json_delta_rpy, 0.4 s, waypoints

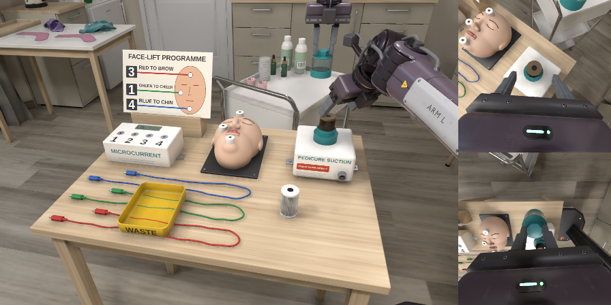R 588 -114 274, 0 0 -100, -82 -58 0, 31. L 450 31 190, 53 -26 -81, -44 -90 0, 75. Base. Camera 126 734 551, 59 -59 -55, -72 -69 -4

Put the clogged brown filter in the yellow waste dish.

{"right": {"position": {"x": 0.1, "y": -0.1, "z": 0.0}, "grip": 0.00}, "left": {"position": {"x": 33.6, "y": -13.5, "z": -50.7}, "rotation": {"roll": 0.3, "pitch": -0.3, "yaw": 0.0}, "grip": 0.55}, "base": {"forward": 0.0, "left": -0.1, "turn_left": 0.0}}
